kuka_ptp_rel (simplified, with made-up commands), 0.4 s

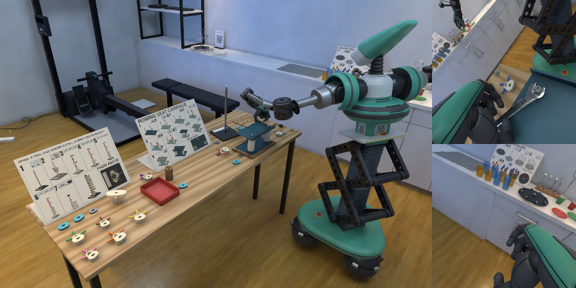R joints 114 78 -116 116 -134 63 -71, 546 -362 170, 27 22 -94, 64 -77 1, 34, tips 16 13 110, 15 80 110, 6 44 74, -10 40 66, -21 39 60. L joints 2 78 4 86 115 -88 -94, 390 458 118, 0 0 -100, -5 100 0, 10, tips 18 -28 107, 18 -65 108, 6 -43 74, -10 -40 66, -21 -39 60. Torso joints 213. Base. Camera -1167 1262 940, 83 -27 -49, -30 -95 1

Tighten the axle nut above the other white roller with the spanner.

R: PTP_REL {A1 0.03, A2 0.06, A3 0.01, A4 0.06, A5 -0.01, A6 0.03, A7 -0.01}
R: GRIP(34.0)
L: PTP_REL {A1 3.41, A2 -0.33, A3 -2.93, A4 0.01, A5 -0.66, A6 -1.48, A7 -1.19}
L: GRIP(7.8)
L: SET_thumb({thumb_x 0.1, thumb_y -1.1, thumb_z -0.4})
